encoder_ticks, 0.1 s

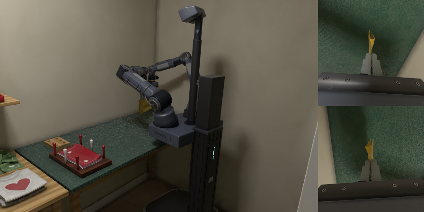R joints 4 45 21 75 -37 70 -83, 567 -171 209, 1 -1 -100, -94 -33 0, 2. L joints 0 65 56 75 -65 86 -8, 513 -22 209, 0 0 -100, 94 33 0, 2. Torso joints 572. Base. Camera -951 1183 680, 70 -67 -27, -68 -73 4
2097,2564,2283,2901,1624,2844,1106,2,2053,2783,2690,2907,1314,3021,1951,2,572,0,0,2048

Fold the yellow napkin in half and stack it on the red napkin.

2066,2567,2307,2917,1614,2854,1061,0,2102,2718,2699,3020,1349,2999,2091,0,572,0,0,2048
